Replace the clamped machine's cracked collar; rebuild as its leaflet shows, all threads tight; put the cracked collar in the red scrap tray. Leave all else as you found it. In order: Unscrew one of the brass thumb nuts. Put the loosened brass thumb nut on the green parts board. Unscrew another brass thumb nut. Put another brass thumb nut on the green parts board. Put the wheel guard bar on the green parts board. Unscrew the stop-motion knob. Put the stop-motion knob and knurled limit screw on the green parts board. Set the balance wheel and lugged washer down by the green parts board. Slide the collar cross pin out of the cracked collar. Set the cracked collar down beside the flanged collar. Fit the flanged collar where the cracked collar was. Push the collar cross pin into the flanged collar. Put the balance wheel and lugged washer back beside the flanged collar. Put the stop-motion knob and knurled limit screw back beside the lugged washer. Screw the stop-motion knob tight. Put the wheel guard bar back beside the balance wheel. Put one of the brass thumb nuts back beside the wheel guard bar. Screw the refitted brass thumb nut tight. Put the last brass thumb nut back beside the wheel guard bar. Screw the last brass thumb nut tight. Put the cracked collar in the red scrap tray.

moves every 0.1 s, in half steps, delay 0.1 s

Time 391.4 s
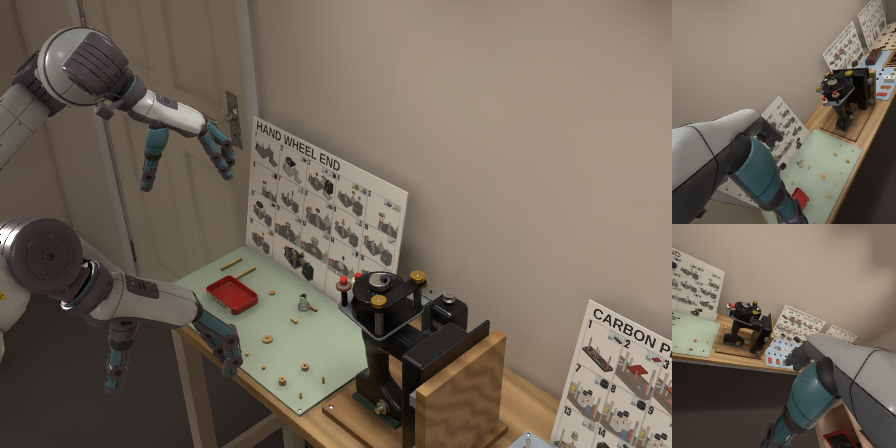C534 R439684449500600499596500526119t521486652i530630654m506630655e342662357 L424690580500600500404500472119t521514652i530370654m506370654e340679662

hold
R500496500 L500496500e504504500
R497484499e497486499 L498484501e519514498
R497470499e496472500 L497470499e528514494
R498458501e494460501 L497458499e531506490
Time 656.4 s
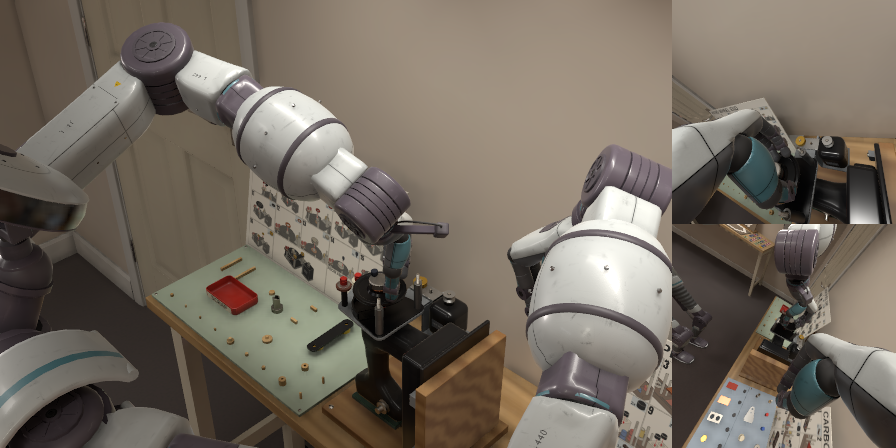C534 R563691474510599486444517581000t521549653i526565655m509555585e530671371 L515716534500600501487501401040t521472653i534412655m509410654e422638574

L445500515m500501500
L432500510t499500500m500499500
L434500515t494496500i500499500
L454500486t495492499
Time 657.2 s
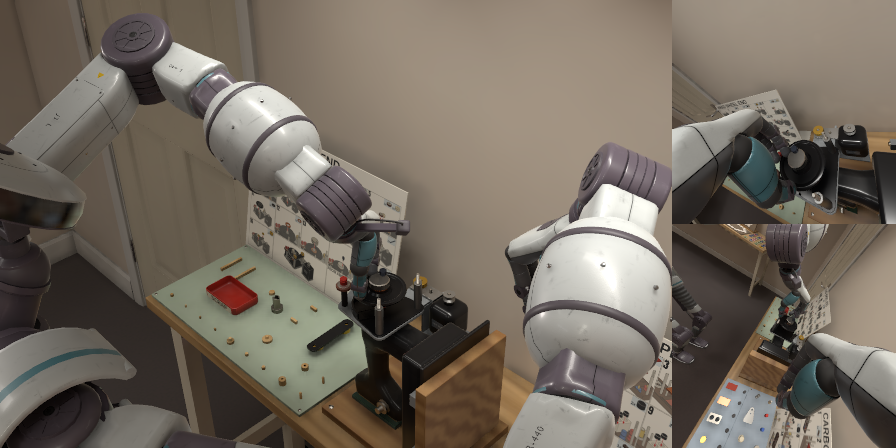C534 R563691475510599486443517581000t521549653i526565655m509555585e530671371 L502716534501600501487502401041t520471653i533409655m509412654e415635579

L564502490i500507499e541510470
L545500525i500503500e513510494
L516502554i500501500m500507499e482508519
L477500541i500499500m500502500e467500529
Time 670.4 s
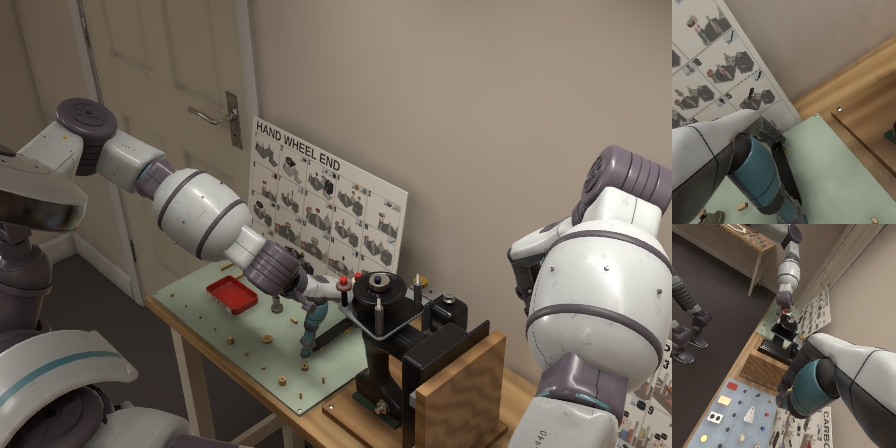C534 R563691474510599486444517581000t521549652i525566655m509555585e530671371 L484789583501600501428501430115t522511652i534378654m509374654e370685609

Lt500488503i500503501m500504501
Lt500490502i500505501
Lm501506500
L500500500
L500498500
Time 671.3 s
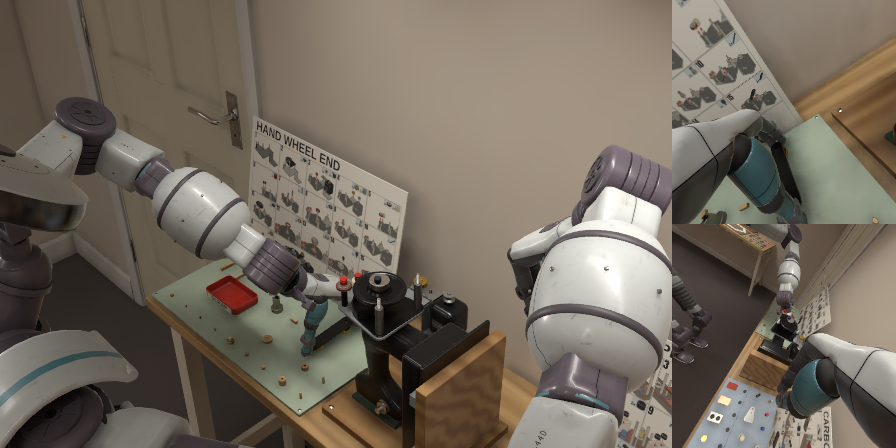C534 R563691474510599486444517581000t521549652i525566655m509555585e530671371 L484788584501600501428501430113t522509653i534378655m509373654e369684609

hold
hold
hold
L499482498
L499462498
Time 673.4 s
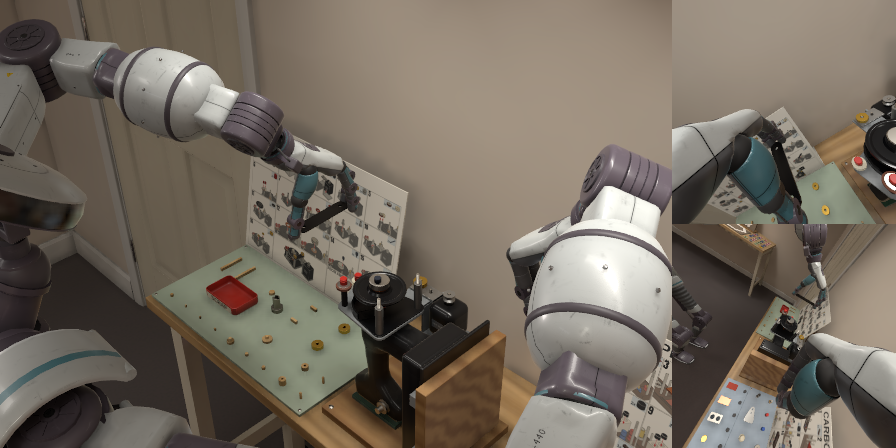C534 R563691474510599486444517581000t521549652i525566655m509555585e530670371 L484708574501600501427501431113t522509653i534378655m509373654e359644605

L552466414501502502500
L557484409e593470468
L559500409e596476464
L558502411500502500500e591484464
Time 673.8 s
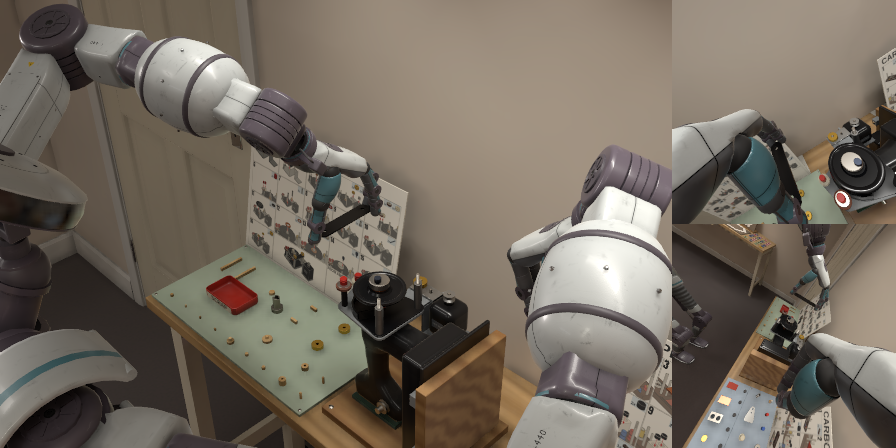C534 R563691474510599486444517581000t521549652i525566655m509555585e530670371 L495702556500600501427501432113t522509653i534378655m509373654e375636599

L552504418e584486463
L548502427
L541504437
L535506444499502498500
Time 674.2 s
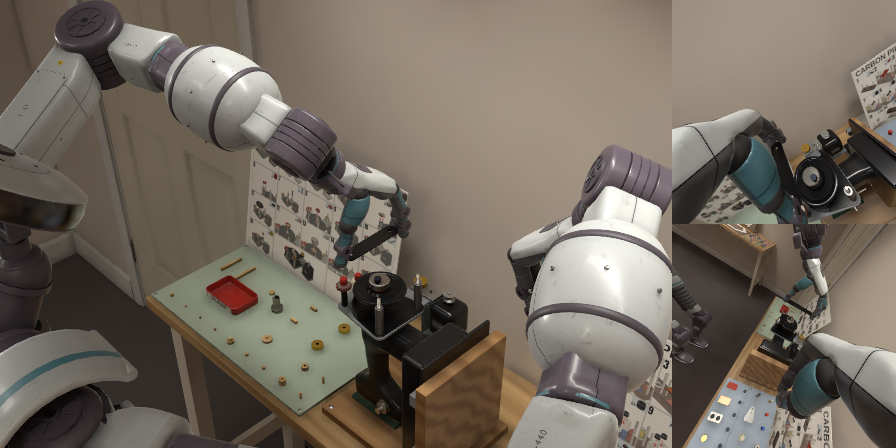C534 R563691474510599486444517581000t521549652i525566655m509555585e530670371 L506703540500600501426501433113t522509653i534378655m509373654e393633591

L528510456e544498475
L521516466
L511520482
L504520494
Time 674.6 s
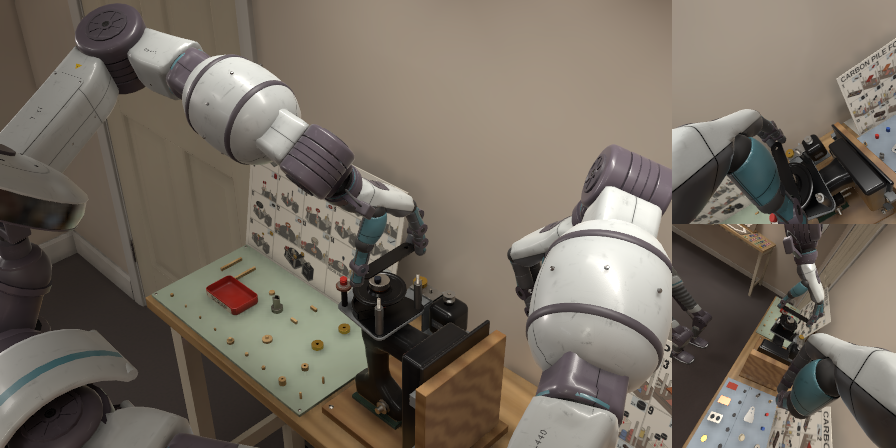C534 R563691474510599486444517581000t521549652i525566655m509555585e530670371 L512705531501600501426501433113t522509653i534378655m509373654e402633586

L500512500
Lt501492502i498504501m501506501
hold
hold
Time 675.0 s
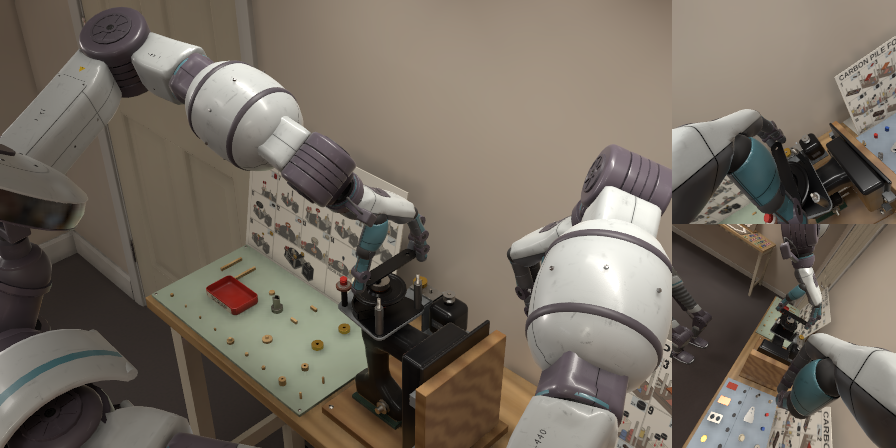C534 R563691474510599486444517581000t521549652i525566655m509555585e530670371 L512707531501600501426501433113t522509653i534378655m509374654e404634586

hold
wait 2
L507506492
L517510483500502500500
L521514479500504500500
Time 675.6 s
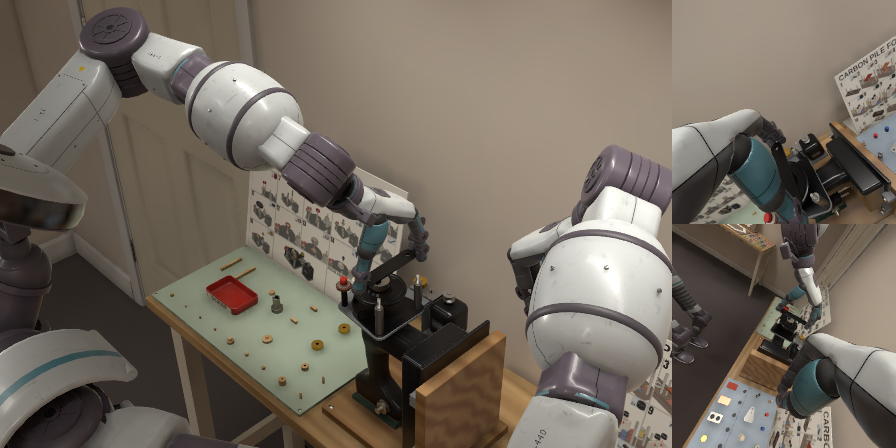C534 R563691474510599486444517581000t521549652i525566655m509555585e530670371 L512708531501600501426501433113t523509653i533378655m509374655e404635586

L518514483
L511514490t499491502
L505512496e508500494
L500508500
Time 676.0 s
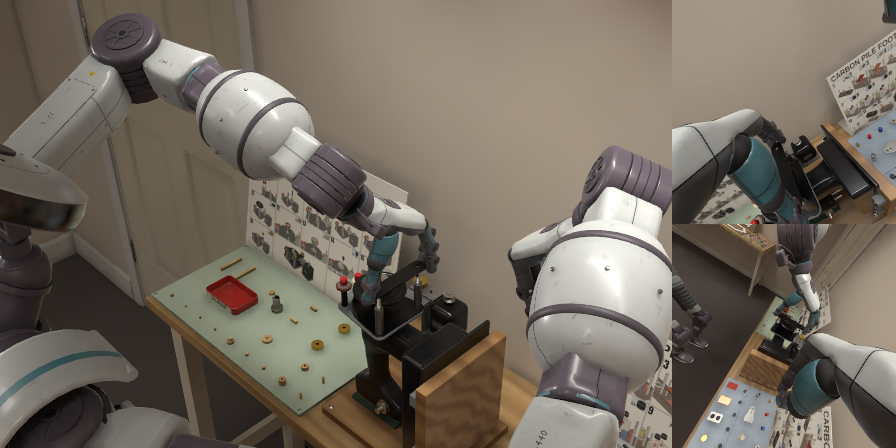C534 R563691474510599486444517581000t521549652i525566655m509555585e530670371 L516711527501600501424501435113t523509653i533378655m509374655e409637584

hold
hold
L500500500
hold
hold
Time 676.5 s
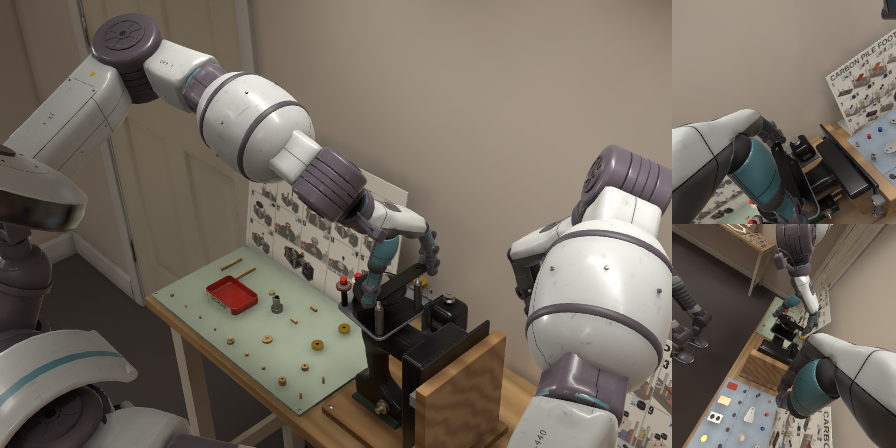C534 R563691474510599486444517581000t521549652i525566655m509555585e530671371 L516712527501600501424501435113t522509653i533378655m509374655e409636584

hold
L500502500
L500504500
L500506500
hold
L500504500
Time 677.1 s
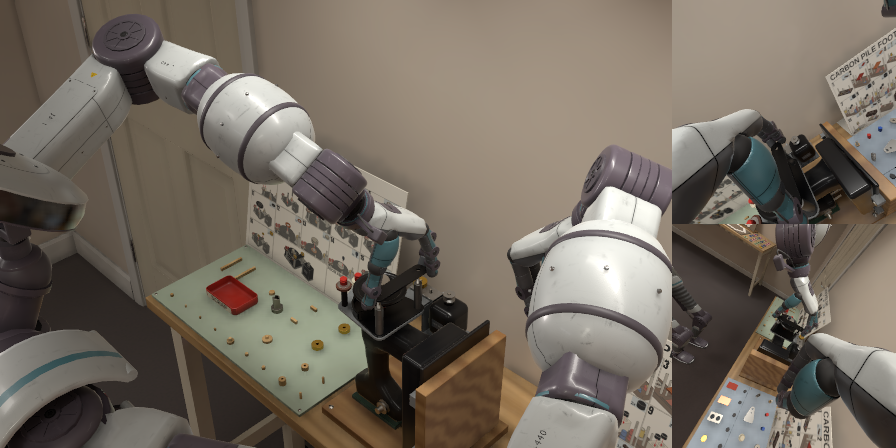C534 R563691474510599486444517581000t521549652i525566655m509555585e530671371 L516713527501600501424501435113t522509653i533378655m509374655e409637584

hold
L498504501
hold
L500504500
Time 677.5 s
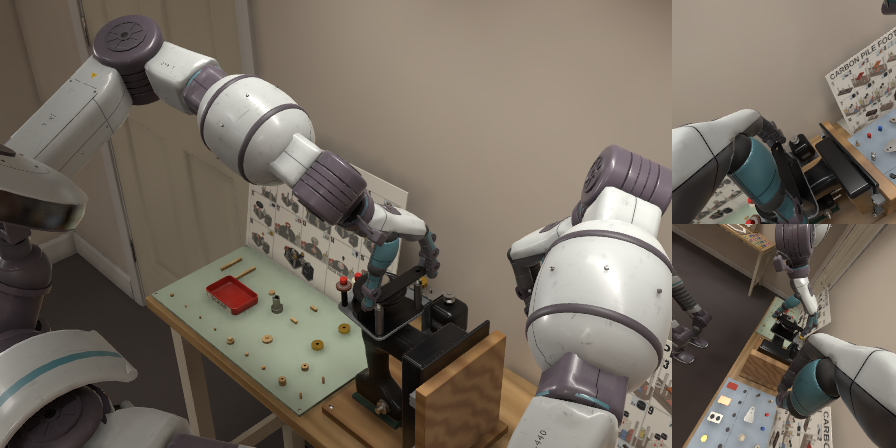C534 R563691474510599486444517581000t521549652i525566655m509555585e530671371 L516713527501600501424501435113t522509653i533378655m509374655e409637584

hold
L500502500
L500502500
L500504500t498491502i500503501
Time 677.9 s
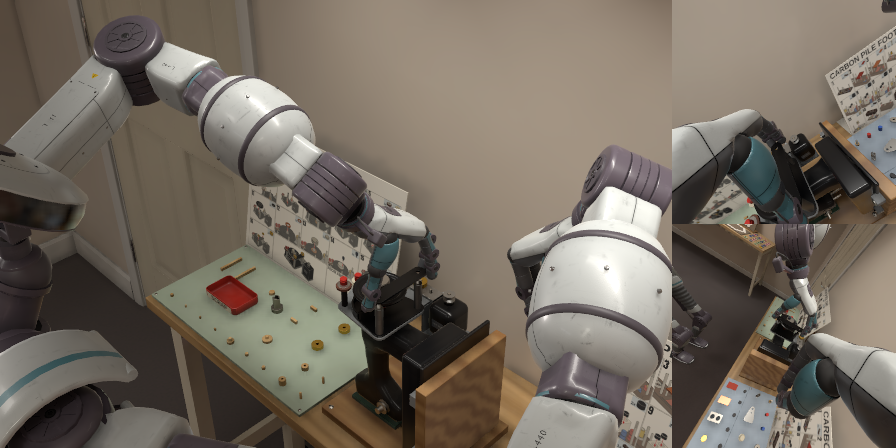C534 R563691474510599486444517581000t521549652i525566655m509555585e530671371 L516714527501600501424501435113t522509653i533378655m509374655e409637584

L500504500
L500504500
L500506500
L500510500
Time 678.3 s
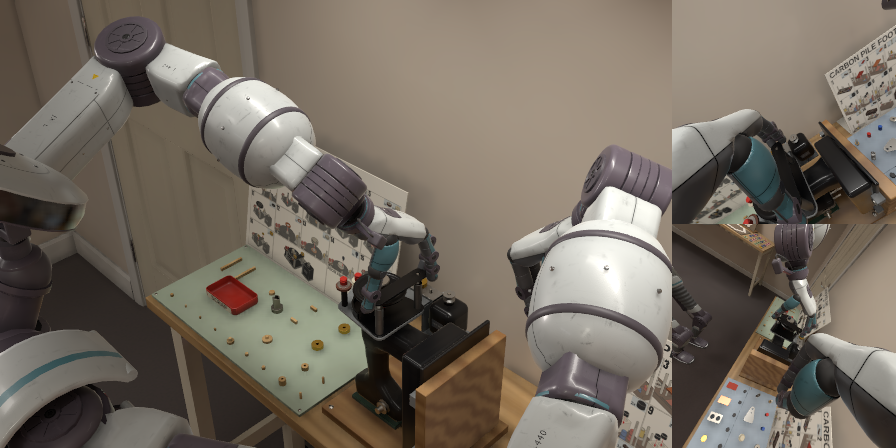C534 R563691474510599486444517581000t521549652i525566655m509555585e530671371 L516715527501600501424501435113t521509653i534378655m509374655e410638584

L501510502
L501510502t501492502
L500508500
L500506500
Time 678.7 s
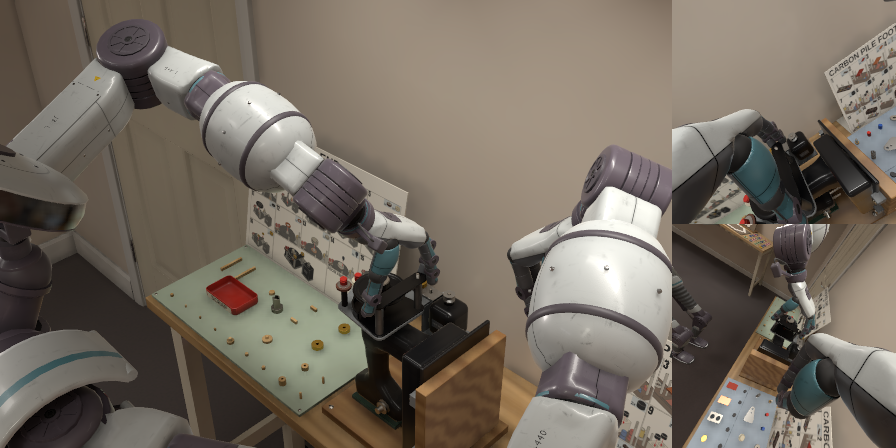C534 R563691474510599486444517581000t521549652i525566655m509555585e530671371 L516717527501600501424501435113t521510653i534378655m509374655e410639584

L500506500
hold
L500506500
L500504500
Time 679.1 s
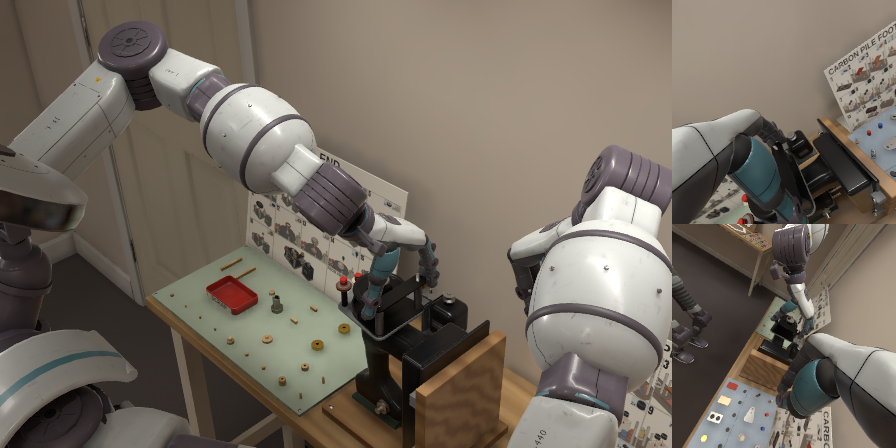C534 R563691474510599486444517581000t521549652i525566655m509555585e530671371 L516718527501600501424501435113t522510653i534378655m509374655e410640585

L500506500
L500506500
L500500500
hold
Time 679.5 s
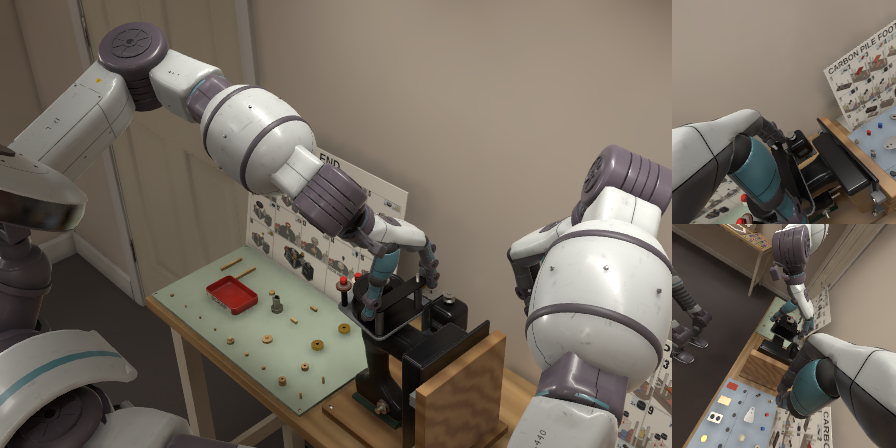C534 R563691474510599486444517581000t521549652i525566655m509555585e530671371 L516718527501600501424501435113t522510653i534378655m509374655e410640585

hold
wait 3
Lt500492501i499503500m500505500
Lt500497501i499501500m500502500
Lt500501500i500499500m500499500
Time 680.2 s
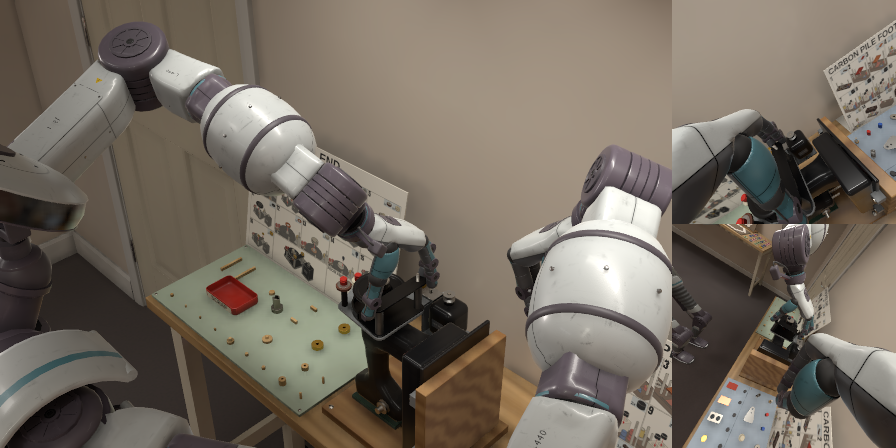C534 R563691474510599486444517581000t521549652i525566655m509555585e530671371 L516718527501600501424501435113t522510653i534378655m509374655e410640585

hold
Li500499500m500499500
Lt500501500i500499500m500499500
Lt500502499m500498500
Lt500503499i500497500
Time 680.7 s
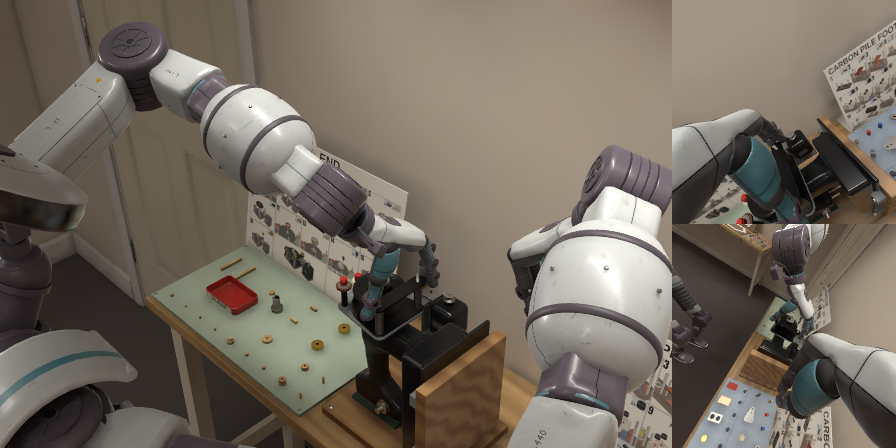C534 R563691474510599486444517581000t521549652i525566655m509555585e530671371 L516718527501600501424501435118t522512652i534376655m509372655e410640585

Li500497499
Lt500501500i500497499m500499500
Li499497499
Lt500499500
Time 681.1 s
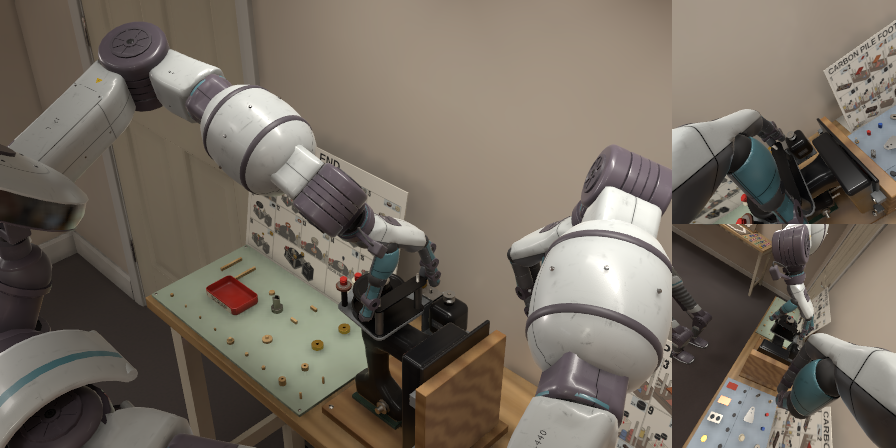C534 R563691474510599486444517581000t521549652i525566655m509555585e530671371 L516718527501600501424501435119t522515652i534372654m509370655e410640585

Lt500499500
hold
hold
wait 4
L500482500
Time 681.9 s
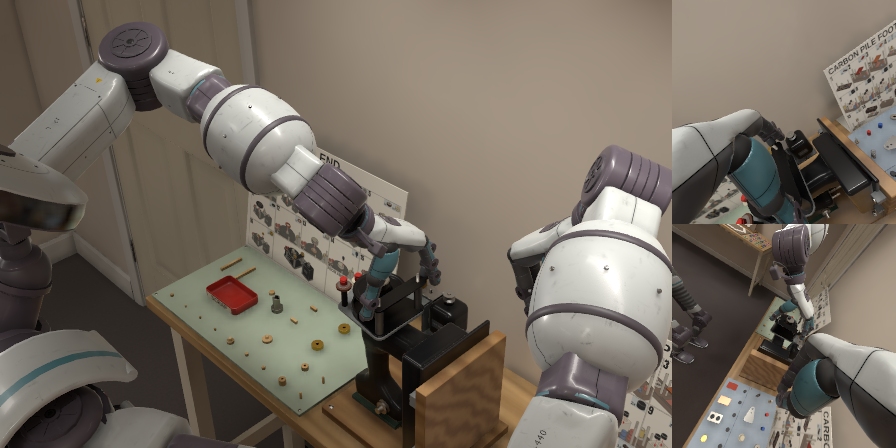C534 R563691474510599486444517581000t521549652i525566655m509555585e530671371 L516718527501600501424501435119t522514652i533370654m509370655e410640585

L498466501500502500500
L496454506502508499500
L493456512502516499500
L490462520501524497500e456490523
